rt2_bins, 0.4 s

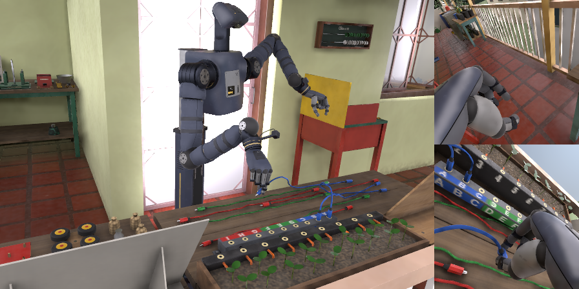R 472 -360 92, 4 -4 -100, 80 -60 6, 4, tips 15 31 124, 16 55 126, 7 45 64, -10 42 57, -21 41 52. L 419 413 213, 36 -15 -92, -74 -65 -18, 15, tips 15 -26 124, 15 -68 125, 7 -44 74, -10 -40 66, -22 -39 60. Base. Camera 919 -1349 611, -51 80 -32, 83 55 4

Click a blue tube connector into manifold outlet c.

0 189 123 132 177 96 121 255 128 131 126 129 126 127 128 128 127 128 129 127 128 128 128 128 128 128 128 128 128 214 128 128 128 128 128 128 128 128 128 128 128 128 128 128 128 128 128 128
